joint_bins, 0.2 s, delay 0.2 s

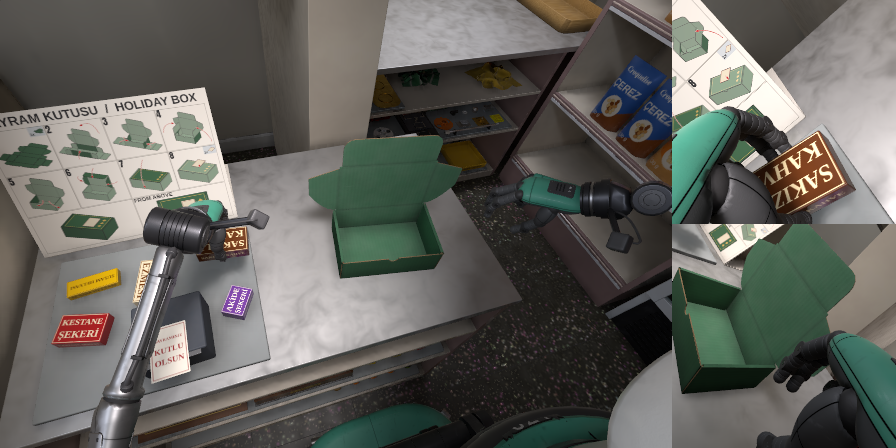R joints 26 99 -41 125 115 -18 -34, 428 -263 164, 21 20 -96, 71 64 29, 46, tips 15 17 124, 24 77 126, 6 77 125, -10 40 66, -21 39 60. L joints 31 48 -21 105 42 -73 22, 546 283 125, 1 -1 -100, -100 8 -1, 50, tips 15 -14 124, 24 -79 125, 6 -79 125, -10 -42 56, -22 -42 51. Torso joints 284. Base. Camera 148 205 696, 54 -21 -81, -29 -95 5

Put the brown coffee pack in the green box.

128 128 128 128 128 128 128 121 128 128 128 128 128 128 128 128 128 128 128 128 128 128 128 139 121 120 117 157 127 79 93 128 128 128 128 128 128 128 128 128 128 128 128 128 128 128 128 128 128 128
